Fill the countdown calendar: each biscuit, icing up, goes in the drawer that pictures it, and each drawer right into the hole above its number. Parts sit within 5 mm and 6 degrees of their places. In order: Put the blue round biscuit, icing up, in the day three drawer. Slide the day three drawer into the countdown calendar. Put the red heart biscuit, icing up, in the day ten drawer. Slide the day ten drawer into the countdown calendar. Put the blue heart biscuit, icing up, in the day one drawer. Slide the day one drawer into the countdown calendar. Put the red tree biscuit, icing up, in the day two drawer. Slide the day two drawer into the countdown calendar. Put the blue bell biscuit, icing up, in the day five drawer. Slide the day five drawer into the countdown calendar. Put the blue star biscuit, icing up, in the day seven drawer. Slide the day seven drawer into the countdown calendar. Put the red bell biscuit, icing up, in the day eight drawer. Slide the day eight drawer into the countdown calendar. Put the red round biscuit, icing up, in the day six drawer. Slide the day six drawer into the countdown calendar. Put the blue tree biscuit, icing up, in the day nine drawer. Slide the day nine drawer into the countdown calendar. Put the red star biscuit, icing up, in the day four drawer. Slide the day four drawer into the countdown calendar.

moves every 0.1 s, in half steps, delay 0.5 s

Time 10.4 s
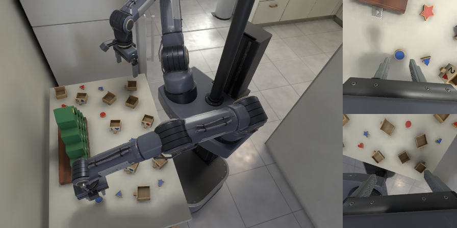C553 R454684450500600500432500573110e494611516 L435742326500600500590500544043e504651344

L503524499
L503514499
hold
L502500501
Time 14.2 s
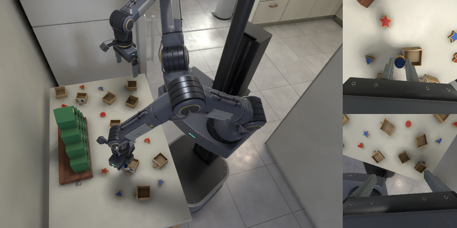C553 R454684450500600500432500573110e494611516 L460738360500600499542501591024e512622359

hold
hold
hold
L502502501
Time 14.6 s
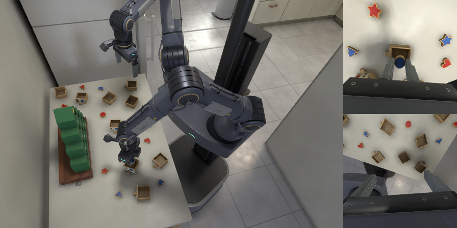C553 R454684450500600500432500573110e494610516 L464742365500600500531500595024e511620366

L501506503
L503508503
L503508503
L504508502
L502510501
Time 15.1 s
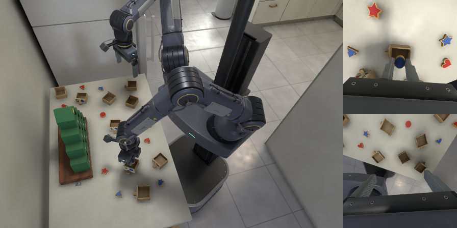C553 R454684450500600500432500573110e494611516 L464742366500600500531500595024e511620366

L501510498
L502508496
L502508494
L502508496
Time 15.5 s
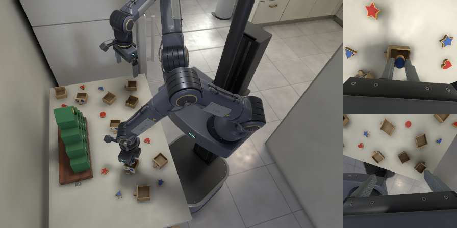C553 R454684450500600500432500573110e494611516 L464743366500600500531500595024e510621366

L501508498
L503508499
L503508499
L503508499
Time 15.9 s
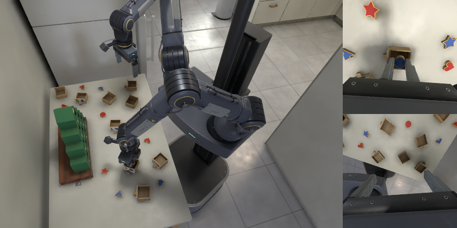C553 R454684450500600500432500573110e494611516 L464746366500600500531500595024e509623366

L502508501
L502506501499498502508
hold
L503500499500500500500
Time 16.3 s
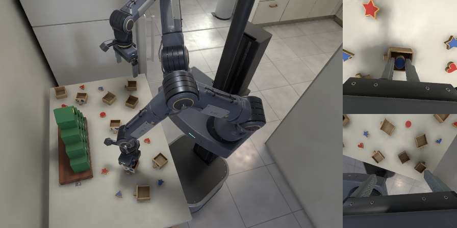C553 R454684450500600500432500573110e494611516 L464748365500600500531500595024e508624366

hold
hold
L502500501
hold
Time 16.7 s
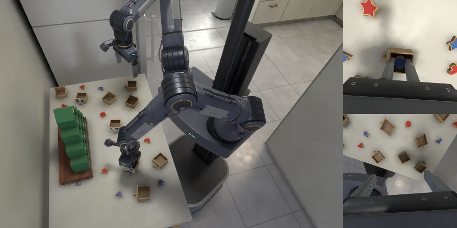C553 R454684450500600500432500573110e494611516 L464750365500600500530500595024e507626366

hold
L502500501500500500496
hold
hold
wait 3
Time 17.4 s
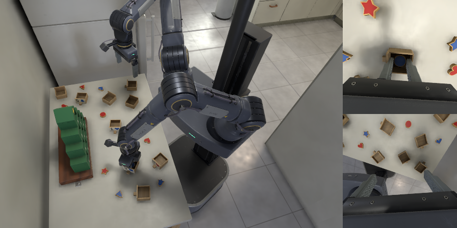C553 R454684450500600500432500573110e494611516 L464750365500600500530500595030e507626366

hold
hold
L503492499
L503484499
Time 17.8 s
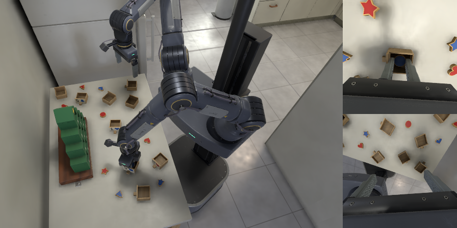C553 R454684450500600500432500573110e494611516 L464750365500600500530500595026e507626366

L502474501
L502462501
L503456499500504500500
L502454496501508503504
L499462493503520508500
L496474489504534511500
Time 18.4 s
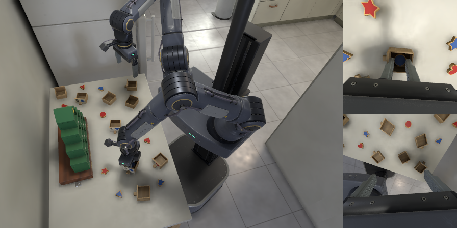C553 R454684450500600500432500573110e494611516 L464749365500600500530500595026e507625366

L493486486507550514500
L492496483513560516500
L493500482514564517500
L493500482517566516500
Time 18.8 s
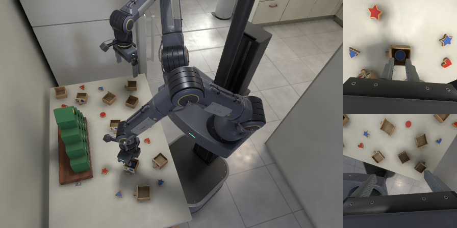C553 R454684450500600500432500573110e494611516 L464740365499600500533500594026e512619365

L496498485519568512500
L496500483521568511500
L498500484522566510500
L499500482521568507500
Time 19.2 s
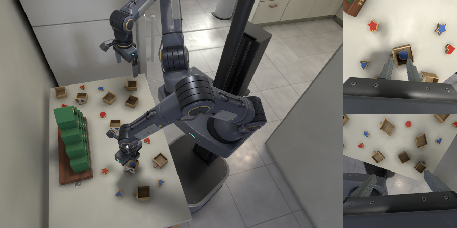C553 R454684450500600500432500573110e494611516 L462737362491599508563500577030e517618353

L500500485523566503500
L504504486522560501500
L505512489518552499500
L505518493512540498500
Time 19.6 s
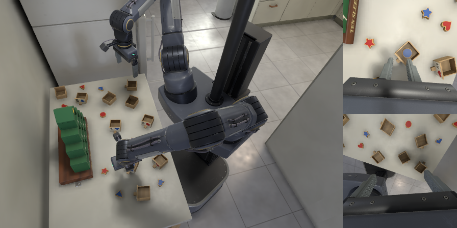C553 R454684450500600500432500573110e494611516 L460737359490596527593499537030e524628333

L503518497507522499500
L503516499503510499500
hold
L504502502
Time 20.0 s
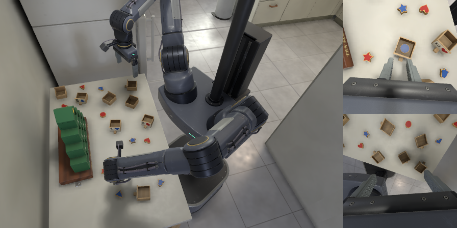C553 R454684450500600500432500573110e494611516 L460737355505590544599500490030e524644323

hold
hold
L501506503
L502514505
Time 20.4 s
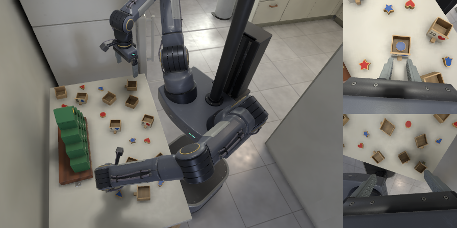C553 R454684450500600500432500573110e494611516 L460741354515587548595500470030e520652324

L505526509
L507536509
L507540509
L504532506
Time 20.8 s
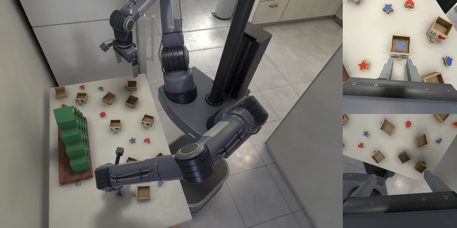C553 R454684450500600500432500573110e494611516 L460742354515587547595500470030e520652324

L501522503
L503512499
L503506499
hold
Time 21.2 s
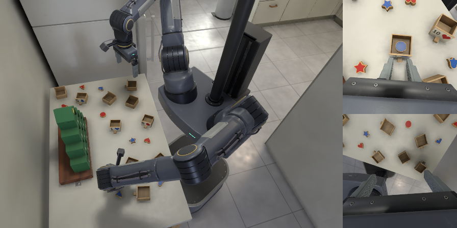C553 R454684450500600500432500573110e494611516 L461747356515587547595500470030e519655324

L502498501
L502498501500500500478
hold
hold
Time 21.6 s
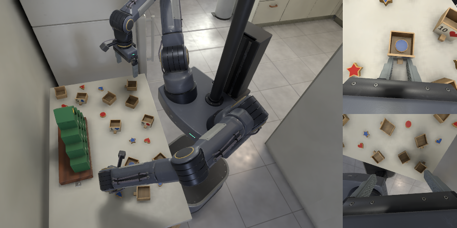C553 R454684450500600500432500573110e494611516 L461753356515587547595500470030e518659324

hold
hold
hold
hold
hold
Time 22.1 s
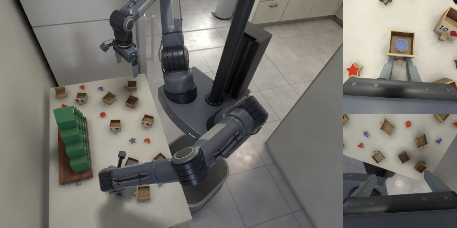C553 R454684450500600500432500573110e494611516 L461753356515587547595500470030e518659324

L502490501
L502478501
L502460501
L502446501500498500500
L499438508500492496500
L493434517500484491500
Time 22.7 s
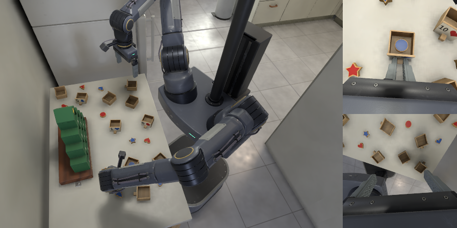C553 R454684450500600500432500573110e494611516 L461753356515587547595500470013e518659324

L486440527498478488500
L482452531498472488500
L477460538500466491500
L474462539499462493500
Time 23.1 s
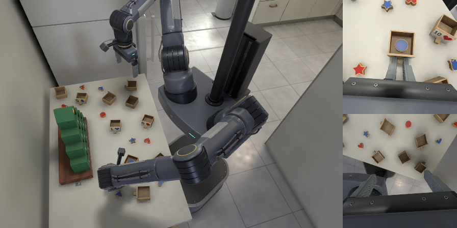C553 R454684450500600500432500573110e494611516 L461746356515587547596500471013e519654324

L474464541500460496500
L472462540500460500500
L472464540501462503500
L472464540501462503500
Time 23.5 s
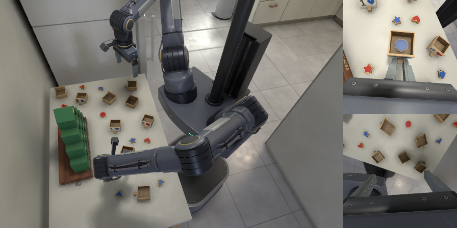C553 R454684450500600500432500573110e494611516 L458733361514586549599492486013e519646327

L473464538500462500500
L473464538500462500500
L473464538499462502500
L473462538499462502500
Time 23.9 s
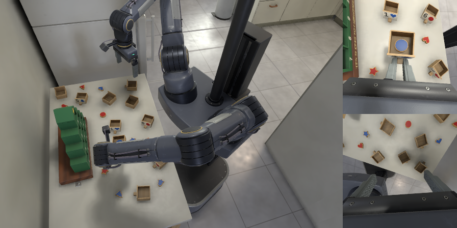C553 R454684450500600500432500573110e494611516 L452726370502586550598488515013e519638331

L473462538501462503500
L475464537502462501500
L474464535500462500500
L473462536500462500500
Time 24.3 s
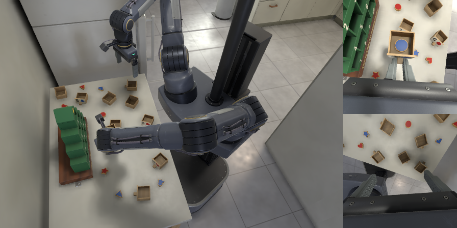C553 R454684450500600500432500573110e494611516 L445718379487586549590489543013e520630335

L474462539499462502500
L475462537499462502500
L474464535500462500500
L475466533500462500500
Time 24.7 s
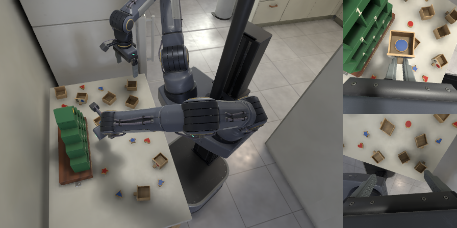C553 R454684450500600500432500573110e494611516 L439710387473586543573489567013e520621344

L482474531500462500500
L491486526500462500500
L501500518502462501500
L512514512500462500500
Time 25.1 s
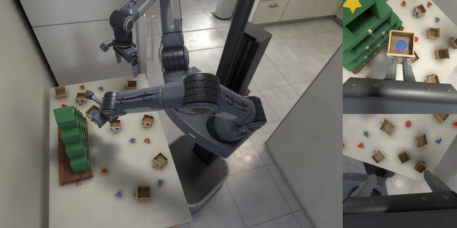C553 R454684450500600500432500573110e494611516 L432703395461586533551490585013e520613357

L521526507498460499500
L524534504496460500500
L524536500491462500500
L520534498489464500500
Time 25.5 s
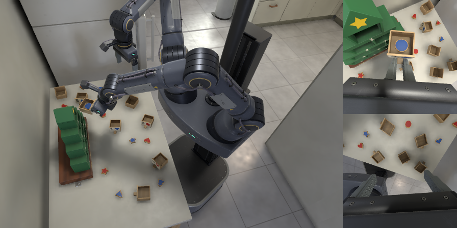C553 R454684450500600500432500573110e494610516 L428697402454586521525490596013e521607374

L509528495488470497500
L497522492490478498500
L484514491494486499500
L479508489498492499500
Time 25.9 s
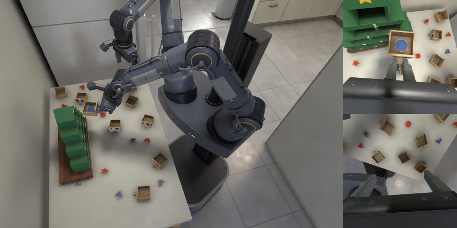C553 R454684450500600500432500573110e494610516 L431703404450586506496491599013e523605391

L480504491
L485502494
hold
hold
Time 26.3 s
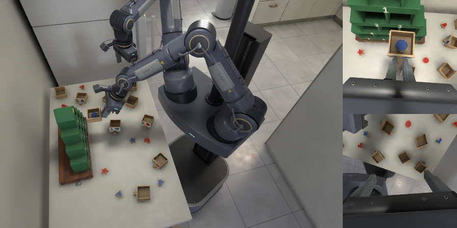C553 R454684450500600500432500573110e494610516 L432709403452587488474499597013e523610409

hold
L498498499
L494498498
L485498495
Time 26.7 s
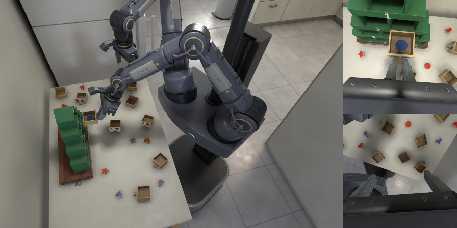C553 R454684450500600500432500573110e494610516 L428711401453587486470500596013e519614410

L475500491
L466502488
L461500485499500502500
L463498486
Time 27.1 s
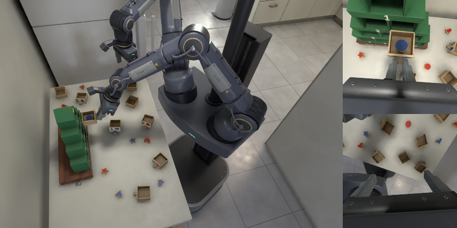C553 R454684450500600500432500573110e494610516 L427711401452587486471500596013e519614410

L465498489
L470498489
L477498492
L487498494
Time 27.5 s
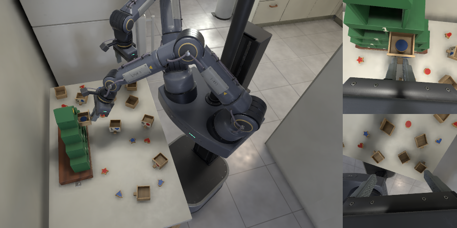C553 R454684450500600500432500573110e494610516 L420711399453587486471500596013e515617408

L493498497500500500512
hold
hold
hold
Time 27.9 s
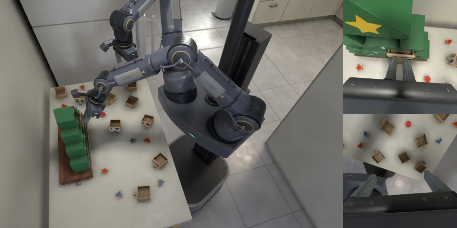C553 R454684450500600500432500573110e494610516 L413711397452587485470500596013e510622405

hold
hold
hold
hold
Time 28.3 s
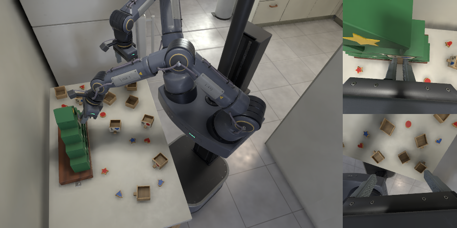C553 R454684450500600500432500573110e494610516 L411711396453587485470500596013e508624404

L510496502
L519494506
L535488509
L551484507501500498500
L573480497503498493500
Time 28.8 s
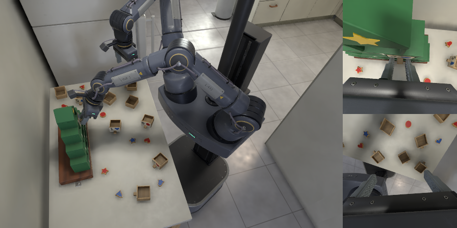C553 R454684450500600500432500573110e494610516 L411711396452587485470500596025e509624404

L591476485504498486500
L602474470506496481500
R503498497500500500460 L612474457508496477500e553442462
R509498489500506500460 L620472450509494474500
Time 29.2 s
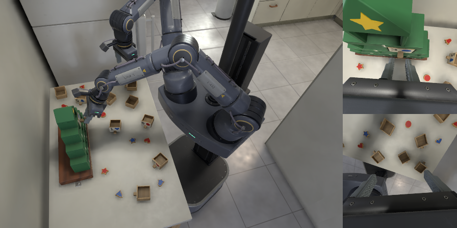C553 R454684450500600500432500573110e494610516 L416710397452587485470500596025e511621405

R515498476500516500460 L623472449510494472500
R526504455500528500500 L622472446510496472500
R535510435500540500460 L619472447510496472500
R541528426500546500460 L619470447510494472500
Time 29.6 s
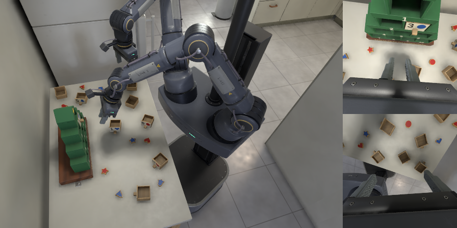C553 R454684450500600500432500573110e494610516 L435705393462592488468500595025e521609402

R543548421499550502471 L623468447511494470500
R541568426499548502500 L623470447510494472500
R538584432498544499500 L622472446509492475500
R536592437498540499500 L620474445508490482500
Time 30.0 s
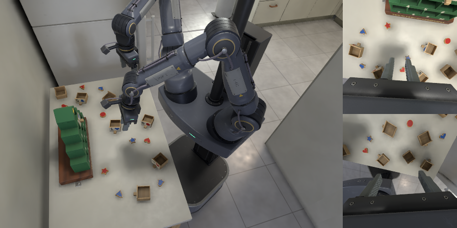C553 R458685443500600500444500583077e493606511 L461699382481598494465499594025e534597390

R534594436498540499500 L620478445506490487500
R534592436497540501500e494494312 L619484443501488494500
R533594438497540501500 L619486443498484499500
R533594440499538502500 L618488444497484503500
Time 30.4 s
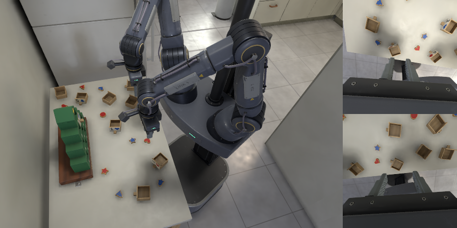C553 R466696427500600501476499597052e489594490 L486693371501600501461500592025e548591380

R531590444498536499500 L615488445497484503500
R527582453498530499500 L616488444497484503500
R519568467497522501500 L613488445497484503500
R510548482497512501500 L615488445497482503500e650568476
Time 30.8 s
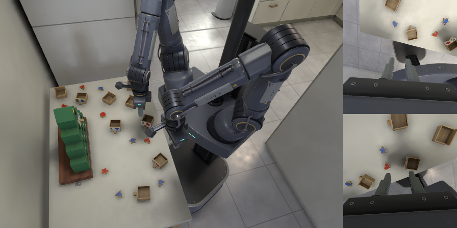C553 R472714414500600501502499600041e486589452 L508689360507600504455500589025e568587371

R503528493498506499500 L615488445497482503500e641578491
R501512498 L605490450495486502500e614572513
L586490457496488500500e583558525
L563492471496490498500
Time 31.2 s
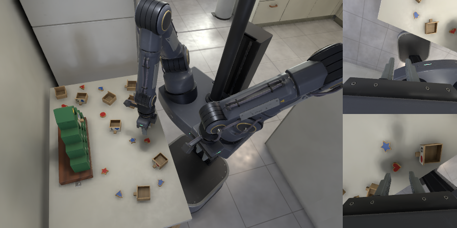C553 R479734402500600501528499596041e485599418 L532687348504600503445499583025e597591362

L541494481498494499500
L519496491498496499500
hold
L501498503
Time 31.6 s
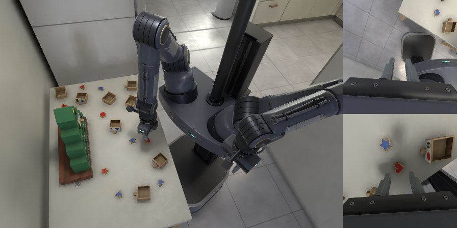C553 R480741399500600500534500594041e484605409 L558685335500600501435499576025e627607361

hold
hold
hold
R498500504 L498498504
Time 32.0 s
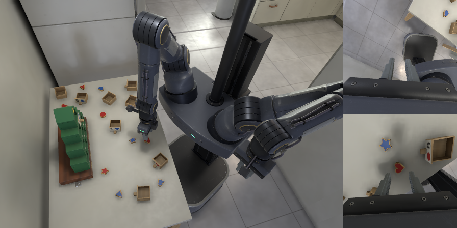C553 R480741400500600500534500594041e484605409 L566684331499600500432499573025e636613364

L496498505
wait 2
L501498503
hold
R501504503500500500497
R501510503500500500496
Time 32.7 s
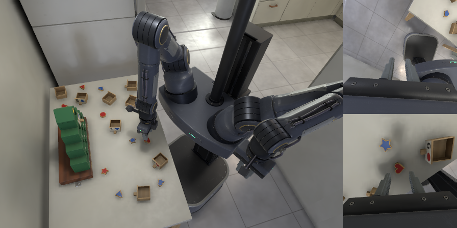C553 R480741400500600500534500594041e484605409 L565684332500600500431500573025e635613364

R499522502
R499534502499502502500
R499538502
R501536503500502500500
R501530503498502499497
R501520503498500499500
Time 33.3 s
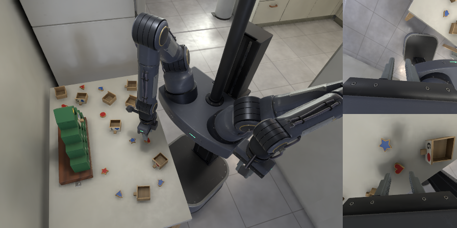C553 R480742400500600500534500594041e483606408 L565684332500600500431500573025e635613364

R499508502500500500497
R499502502
R499500502500500500497
hold
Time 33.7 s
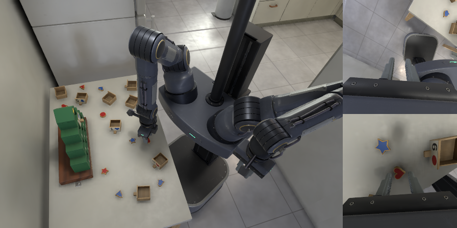C553 R480749400499600500535500594037e481613401 L565684332500600500431500573025e635613364

R501500503500500500497
hold
hold
R499490502
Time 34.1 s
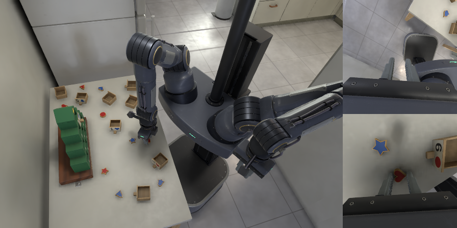C553 R480753400500600500535500593031e480616399 L565684332500600500431500573025e635613364

R499478502
R501460503500498500500
R502446501500496500500
R503442497500486500500
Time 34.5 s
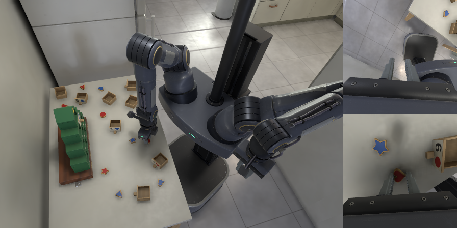C553 R480753400500600500535500593028e480616399 L565684332500600500431500573025e635613364

R505450493500472500500
R510468487500454500500
R513484480500440500500
R515494476500432500500
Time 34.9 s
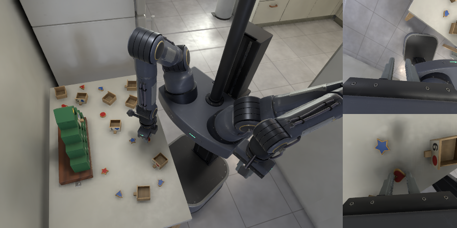C553 R480749400500600500535500594028e481612402 L565684332500600500431500573025e635613364

R515498476500428500500
R514500478500428500500
R515500476500426500500e483506499
R517500477500426500500e480508500
